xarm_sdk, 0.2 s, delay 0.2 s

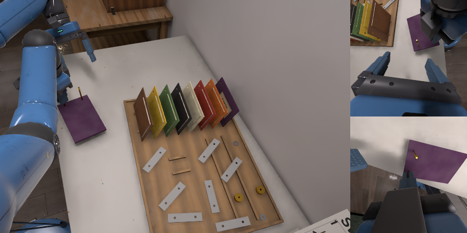R 491 161 81, 1 1 -100, -11 -99 -1, 4. L 605 174 147, -24 -56 -79, -61 72 -33, 94. Base. Camera 166 -346 758, 55 19 -81, 46 -88 11
right.set_servo_cartesian([491.4, 161.4, 81.5, -179.6, -0.3, -6.5])
right.set_gripper_position(39)
left.set_servo_cartesian([605.2, 174.4, 146.9, -157.5, -30.9, -152.1])
left.set_gripper_position(850)
base.move(0.0, 0.0, 0.0)

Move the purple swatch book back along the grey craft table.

right.set_servo_cartesian([491.2, 161.1, 75.9, -179.7, -0.4, -6.5])
right.set_gripper_position(0)
left.set_servo_cartesian([604.8, 175.5, 146.5, -157.4, -31.5, -151.4])
base.move(-0.2, -0.1, 0.0)
